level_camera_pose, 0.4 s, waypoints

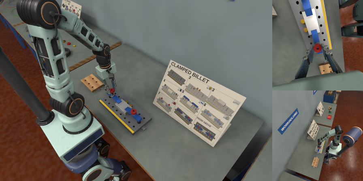R -205 743 727, 0 100 0, -74 0 -67, 32. Base. Camera 869, -5 73 69, 100 7 0
R449686432500600500426500433032 B500500500

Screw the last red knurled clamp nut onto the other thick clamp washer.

R449687432500600501426500433000
